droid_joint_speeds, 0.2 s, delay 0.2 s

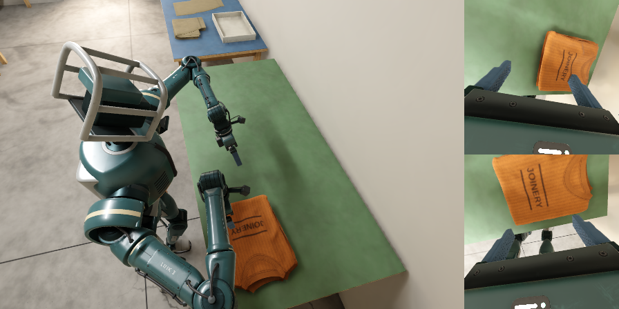R joints 99 40 -90 135 -93 89 -97, 337 -107 1107, 22 2 -97, 21 -98 3, 106. L joints 88 64 -91 137 71 -67 91, 383 159 1070, 36 -28 -89, 18 -91 36, 106. Torso joints 493. Base. Camera 305 -493 1943, 6 60 -80, 100 -5 3

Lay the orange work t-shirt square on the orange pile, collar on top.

[0.03, 0.39, 0.07, 0.11, 0.05, -0.05, -0.27, 0.00, 0.13, 0.12, -0.04, 0.20, -0.04, -0.01, 0.12, 0.00, 0.006, 0.000, 0.000, 0.00]
